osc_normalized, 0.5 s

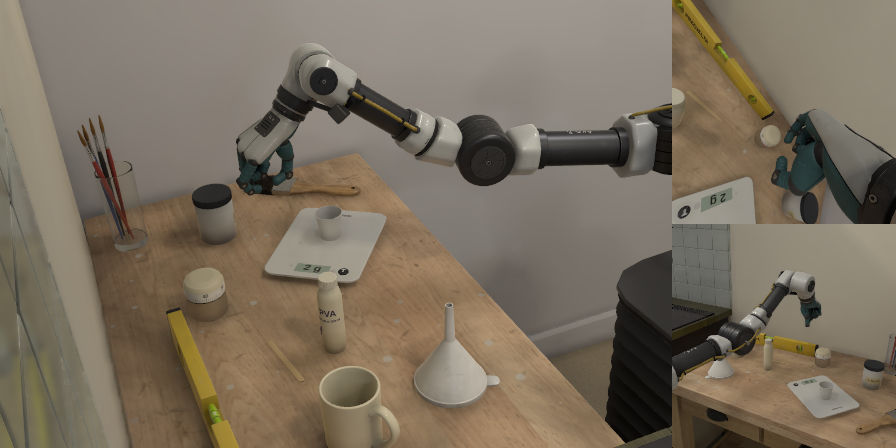R 706 -403 235, 4 -18 -98, 97 23 0, 12, tips 17 28 106, 18 66 108, 6 44 74, -10 40 66, -22 39 59. Camera 1012 818 920, -28 -81 -52, -92 37 -8

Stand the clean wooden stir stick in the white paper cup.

[0.017, -0.001, -0.310, -0.004, 0.016, 0.001, 0.75, 0.000, 0.000, 0.000, 0.000, 0.000, 0.000, 0.000, 0.000, 0.000, 0.000, 0.000, 0.000, 0.000, 0.000, 0.000]
